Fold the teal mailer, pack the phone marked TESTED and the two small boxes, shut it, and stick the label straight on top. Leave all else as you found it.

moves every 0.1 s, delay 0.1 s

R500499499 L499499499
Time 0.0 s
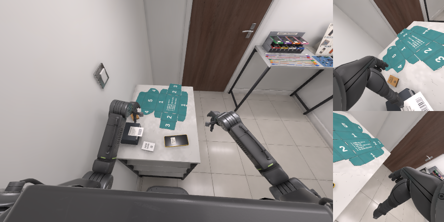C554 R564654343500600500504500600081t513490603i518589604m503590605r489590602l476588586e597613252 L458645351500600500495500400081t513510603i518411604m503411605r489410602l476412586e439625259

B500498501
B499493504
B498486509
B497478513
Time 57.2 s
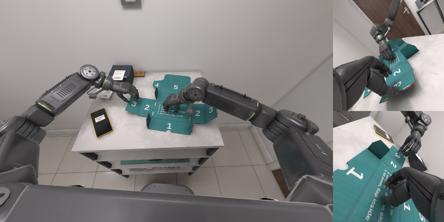C554 R506624342500600507404498529024t508522604i518559605m503560605r490559602l477562592e592583296 L458614351533594499406533503034t512487606i518440605m503440605r490440602l477438592e395581287

Rt500502500 L524487497t503484497
Rt502500501i500505502 L528490495500500500500t503484497e503497505
Rt503499501i500505502 L531490490500500505500t503484497
Rt504498501i500505502 L532491483501500510500t503488497
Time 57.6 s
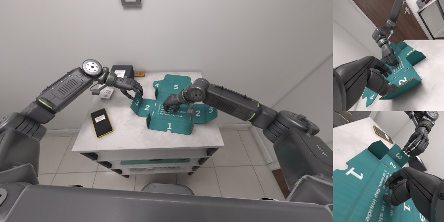C554 R506624343499600507404497528021t507525603i518558605m503560605r490559602l477562592e593583296 L465608350532595499405532503023t512476604i518440605m503440605r490440602l477438592e396579289

Rt505496501i499506501 L528494475504501513500t501500500
Rt505494501 L522501468508503513500t498509502
Rt506493501 L518508463511505512500t498510502
Rt507492502 L517511461513505512500t498508502
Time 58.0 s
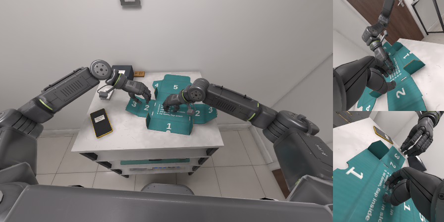C554 R506624342498600507404496528022t509525603i518559605m503560605r490559602l477562592e592583296 L473607341518598504402517506022t514475604i518440605m503440605r490440602l477438592e395576290

Rt507491502 L517512461513505512500
Rt508491502 L516511464512505511500
Rt508490502i498505502 L511508475508504507500
Rt508490502
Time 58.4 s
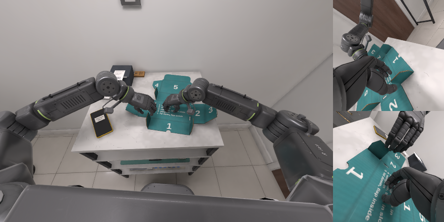C554 R506624343499600507404497528024t511523603i518559605m503560605r490559602l477562592e592583296 L479611328504598519401502513028t513481605i518440605m503440605r490440602l477438592e392576287

Rt507490502i498506502 L502502497
Rt507490502i498506501
hold
hold
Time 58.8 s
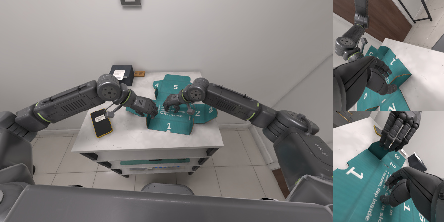C554 R506624343500600507404498528028t514520604i517560606m503560605r490559602l477562592e592583296 L479612326503598521401500515028t513481605i518440605m503440605r490440602l477438592e392576287

L501506501t500493500i500506500m500505500r500505500l500505500
Rt503492501 L502512500500500501500
Ri500502500 L502516500t500493500i500506500m500505500r500505500l500505500
Rt501493501i500501500 L502516500t500493500i500506500m500505500r500505500l500505500
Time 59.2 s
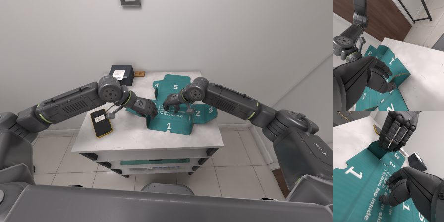C554 R506624343500600507404498528031t516518604i516563606m503560605r490559602l477562592e592583296 L480614326503598521401500515018t513475605i518446606m503444605r490444602l477443592e392576287

L501512500t500494500i500506500m500505500r500505500l500505500
Rt500494502i501499500 Lt500494500i500506500m500506500r500505500l500505500
Lt500493500i500506500m500506500r500505500l500505500
Rt499494502i501498500 Lt500493500i500506500m500506500r500505500l500505500
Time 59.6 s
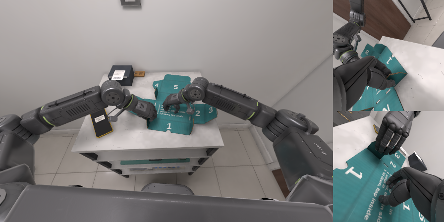C554 R506624343501600507404499528031t516518605i516563606m503560605r490559602l477562592e592583296 L480618326502598521401499515005t513469605i518452606m503451606r490450602l477449592e393578286

Rt498494501i501497500 Lt500495499i500505499m500506499r500505500l500506500
Lt501491497i500505498m500502499r500508500l500508500
Rt497494500i501497499 Lt502480492i499510496m500503498
Rt497495500i501497499 Lt504470485i498514493m500505496r501504498
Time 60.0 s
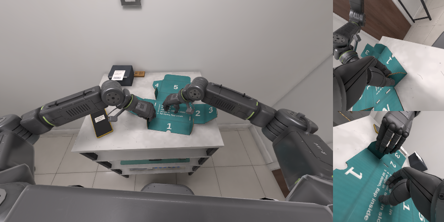C554 R506624343502600507404499529031t515518605i517562606m503560605r490559602l477562592e592582297 L480618326502598521401499515000t512467606i518455606m503455605r489456603l476457592e393578286

Rt496496500i501496499 Lt504468483i498515493m500506497r501506497
L502500501499500500500r501507497
Rt495497501i501496500 L502498504496500501500i501516493m501506497r501506497
L503496508493500501500t504470484r502507497
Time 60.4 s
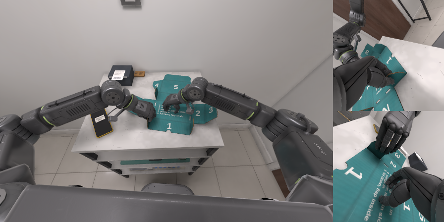C554 R506624343501600507404499529031t515517604i517561605m503560605r490559602l477562592e592583297 L480618326503598520401499515000t513465605i520456606m503455605r489456603l477459592e393578286

Rt494498501i501495500 L503494513489500502500
L504493518486499502500e517496520
L505494522483499503500e522495524
Rt495498501 L506495526481499503500e525492527
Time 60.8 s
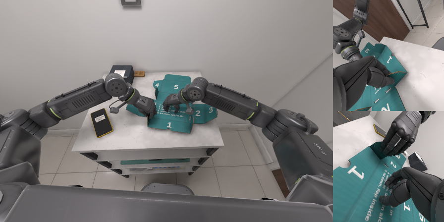C554 R506624343501600507404499529029t513518605i518559605m503560605r490559602l477562592e592583297 L480616330500600507401499515000t513465605i516455606m503455605r490455604l477459592e397578291

L506498528479500503500e528491528
Rt498499500 L506501528480500503500e530487529
Rt500499500i501501500 L506506527486499502500e526488524
Rt502499500 L506510525t503470484i500514493r501509495e519489517
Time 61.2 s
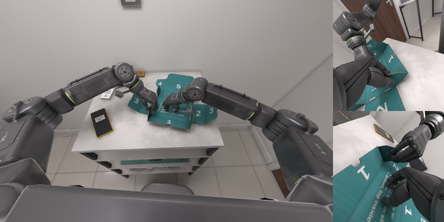C554 R506624343502600508404499529028t508518605i518556605m503560605r490559602l477562592e592583297 L481616337497598482401500516000t513466605i516456605m503455605r490454604l477459592e406575301

Rt503499501i501502501 L504510519498499501500
Rt504499501i500502501
Rt504500501i500503501
Rt505500501 Lt500470484i498513494m500505497
